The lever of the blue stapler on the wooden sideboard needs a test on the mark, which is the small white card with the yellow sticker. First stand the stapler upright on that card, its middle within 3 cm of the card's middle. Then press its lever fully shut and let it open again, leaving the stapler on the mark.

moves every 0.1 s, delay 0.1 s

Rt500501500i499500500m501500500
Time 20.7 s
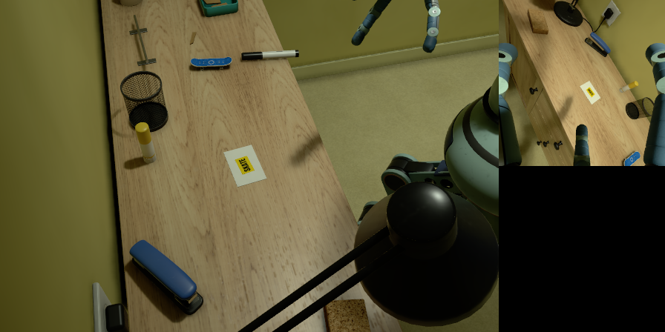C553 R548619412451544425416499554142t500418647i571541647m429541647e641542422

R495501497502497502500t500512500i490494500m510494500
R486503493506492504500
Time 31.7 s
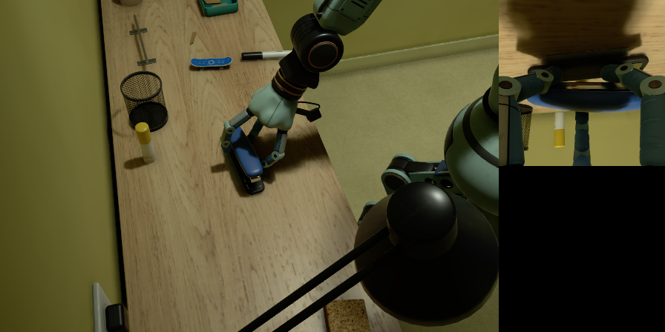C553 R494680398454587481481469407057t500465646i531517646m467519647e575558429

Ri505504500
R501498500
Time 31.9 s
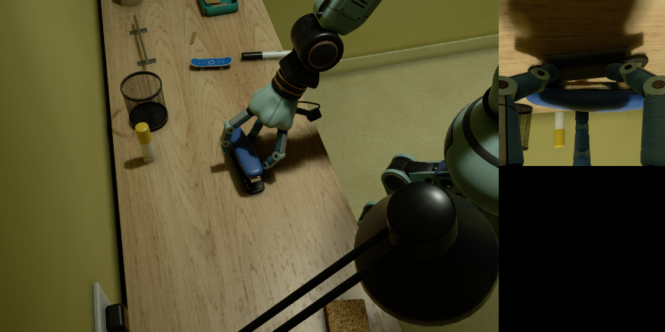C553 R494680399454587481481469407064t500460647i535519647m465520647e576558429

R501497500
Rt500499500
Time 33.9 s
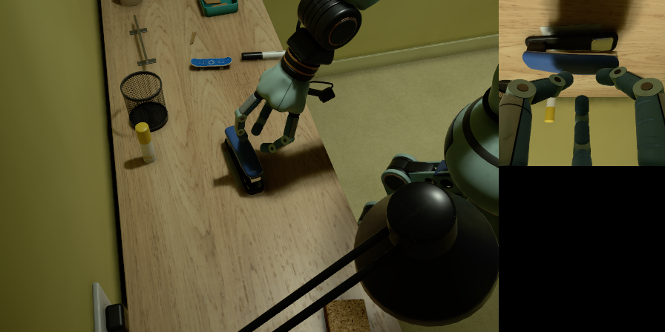C553 R498664393458589484483475405027t500482647i522513647m482510647e586552428

R496501488502499499500t500506500i496498500m505497500
R497502488501499499500t500506499i496498500m505497499
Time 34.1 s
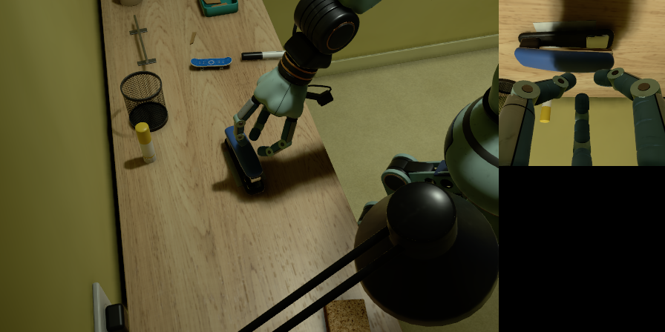C553 R497665390459590485484477404021t500486647i520511647m485509647e584553427

R499504488501498499500t500506499i496498500m505497499
R500505490t500505500i496498500m505497500
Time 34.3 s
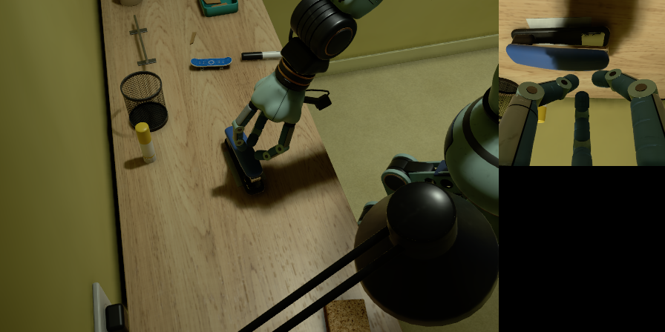C553 R496665388459590485484477404016t500488647i518511647m487508647e584553426

R500505492501499500500t500504500i496497500
R501503495t500504500i496497500m504497500
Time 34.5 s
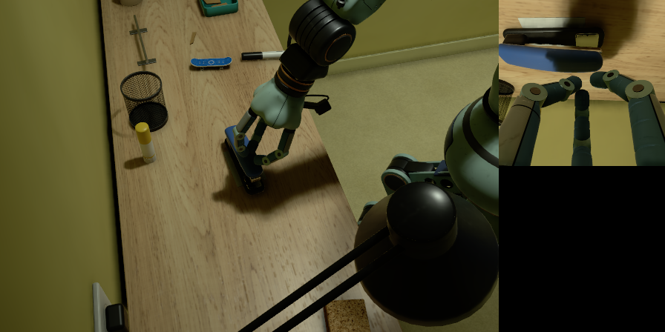C553 R496666385460590486486478403009t500492647i516509647m491506647e582554424

Ri496497500m505497500
Ri495498500
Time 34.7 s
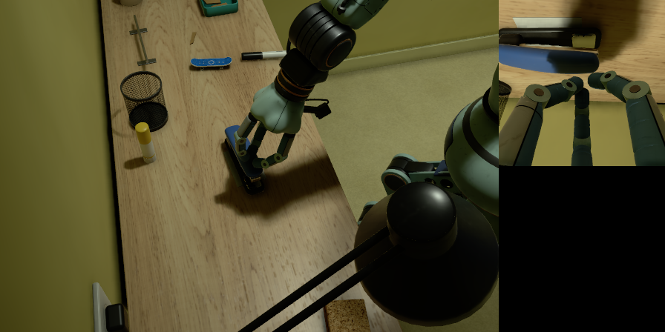C553 R497667385460591486486479403006t500494647i514508647m492505647e582554424

Ri495498500
Ri495498500
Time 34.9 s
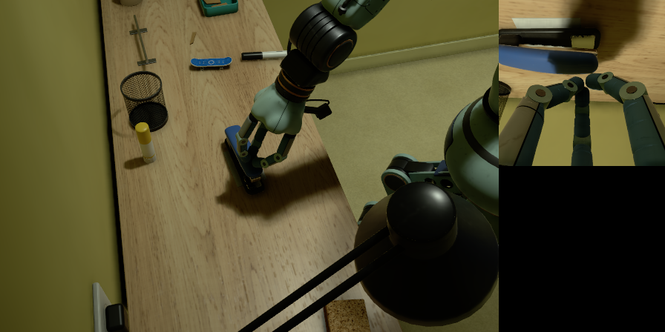C553 R497667385460591486486479403003t500494647i512506647m493505648e582554424

Ri495497499
Ri495497499
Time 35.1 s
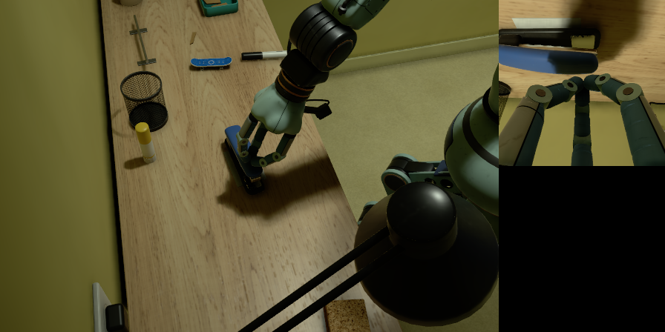C553 R497667385460591486486479403000t500494647i508505647m493505648e582554424

R500501500t500504498i497498498m506496497
Rt500505498i495497497m508495496
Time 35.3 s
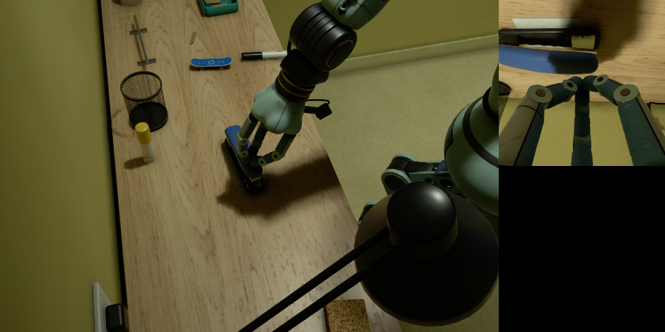C553 R497667385460590486486479403000t500494647i508505647m493504648e582554424

hold
hold
R499505501t500505497
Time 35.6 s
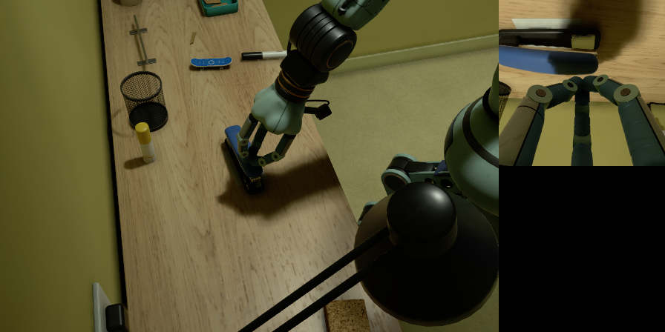C553 R497667385460590486486479403000t500494647i507505647m494504648e582554424

R498511501501500499500
R499513500
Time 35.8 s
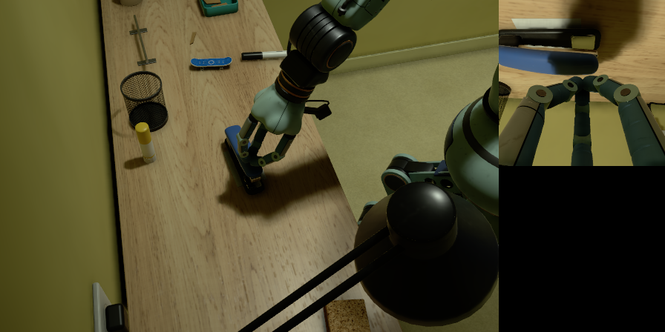C553 R496669385460591486486479403000t500494647i507505647m494504648e580555424

R500512498m507496496
R502513497t500509495i489493493m513492491
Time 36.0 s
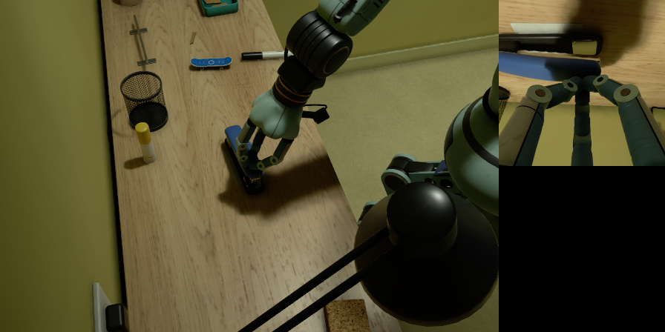C553 R496670385461591487486480403000t500494647i507505647m494504648e580556423

R501515497t500521487i475485480m528483477
R501516498t500530477i464479464m538476460
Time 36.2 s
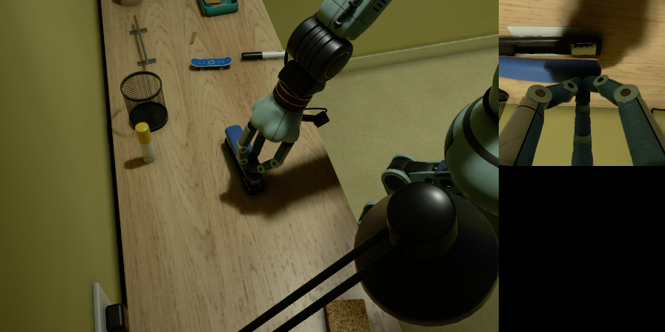C553 R496673384460591487486479403000t500496646i507505647m495505648e578557422

R501516499t500530476i464478462m538476457
R500513499t500529477i465477463m538475458
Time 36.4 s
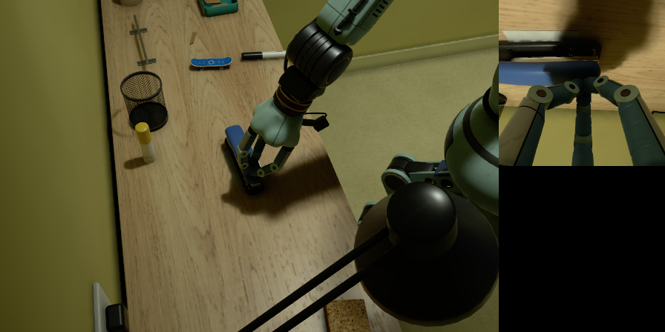C553 R497675384460591486486479403000t500498645i505506646m495506648e577558422

R500510500t500528478
hold
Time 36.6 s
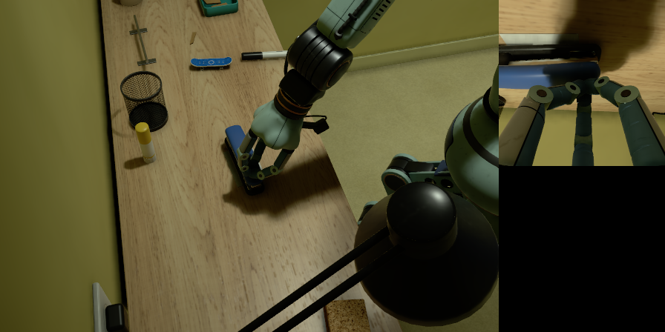C553 R497676384460591486486479403000t500499644i505506645m495506648e577558422

hold
hold
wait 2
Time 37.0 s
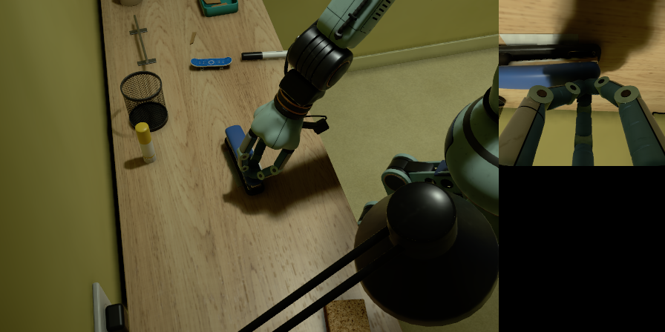C553 R497676384460590486486479403000t500499644i505507645m495506648e577558422

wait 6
R500503500
R500496501
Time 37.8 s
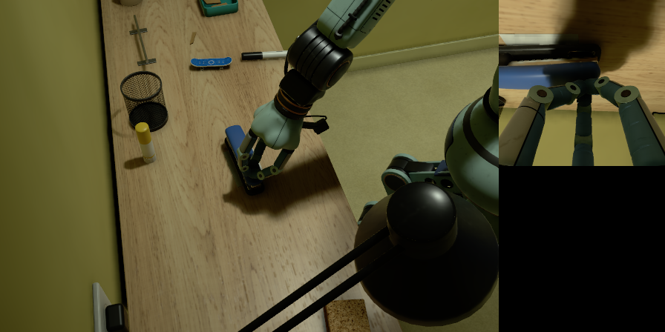C553 R497675384460591486486479403000t500499644i505507645m495506648e577558422

R499491502
R499488503t500527479i466477465m537475459
